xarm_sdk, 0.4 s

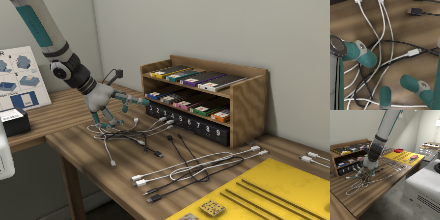R 515 168 75, 59 -8 -81, -73 -48 -49, 44, tips 0 -30 133, 110 -35 132, 18 24 133, -17 25 132, -111 -36 131. Base. Camera 159 -779 459, 45 82 -34, 86 -50 -7
arm.set_servo_cartesian([515.1, 168.3, 75.2, -148.9, -19.9, -68.7])
arm.set_gripper_position(236)
arm.move_thumb(0.0, -30.2, 132.8)
arm.move_index(110.0, -35.3, 131.9)
arm.move_middle(17.6, 24.0, 133.1)
arm.move_ring(-17.3, 24.6, 132.5)
arm.move_little(-111.3, -36.3, 130.7)
base.move(0.0, 0.0, 0.0)

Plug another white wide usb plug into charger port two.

arm.set_servo_cartesian([518.5, 152.5, 74.9, -153.5, -23.1, -76.8])
arm.set_gripper_position(235)
arm.move_thumb(0.0, -29.9, 132.0)
arm.move_index(113.5, -36.4, 128.3)
arm.move_middle(17.7, 23.7, 132.8)
arm.move_ring(-16.9, 24.0, 132.4)
arm.move_little(-113.5, -36.9, 129.1)
base.move(0.2, 0.1, 0.0)
